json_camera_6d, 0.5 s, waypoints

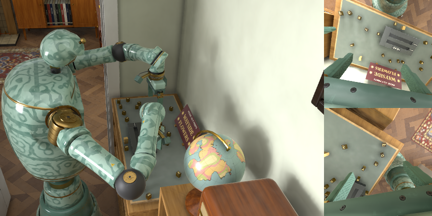R -46 187 1240, -5 81 58, -58 45 -68, 110. L -32 -30 1349, -5 81 58, -34 -56 76, 110. Base. Camera 1941, 5 -82 -58
{"right": {"position": [-0.046, 0.187, 1.240], "rotation": [0.811, 0.373, -0.450, -0.582, 0.447, -0.679], "gripper": 0.110}, "left": {"position": [-0.032, -0.030, 1.349], "rotation": [-0.940, 0.153, -0.304, -0.336, -0.559, 0.758], "gripper": 0.110}, "base": [0.000, 0.000, 0.000]}

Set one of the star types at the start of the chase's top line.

{"right": {"position": [-0.048, 0.223, 1.265], "rotation": [0.811, 0.374, -0.450, -0.582, 0.446, -0.680], "gripper": 0.110}, "left": {"position": [-0.032, -0.030, 1.349], "rotation": [-0.940, 0.151, -0.304, -0.336, -0.559, 0.758], "gripper": 0.110}, "base": [0.000, 0.000, 0.000]}
